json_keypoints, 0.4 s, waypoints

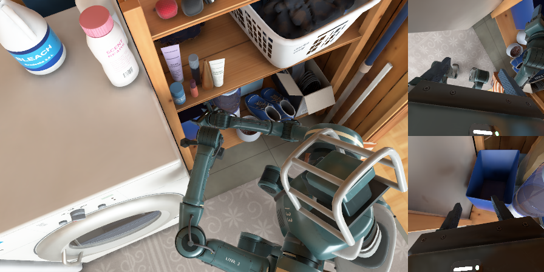R 592 -296 470, 68 -24 -69, -36 -93 -3, 68. L 413 -56 697, 0 0 -100, 0 -100 0, 110. Camera 228 261 1778, 21 -33 -92, -92 -38 -7
{"right": {"points": [509.9, -267.3, 553.5, 607.5, -254.8, 471.9, 575.9, -337.0, 469.1]}, "left": {"points": [412.7, -55.6, 816.8, 412.7, -120.6, 696.8, 412.7, 9.4, 696.8]}}

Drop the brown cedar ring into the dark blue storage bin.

{"done": true}
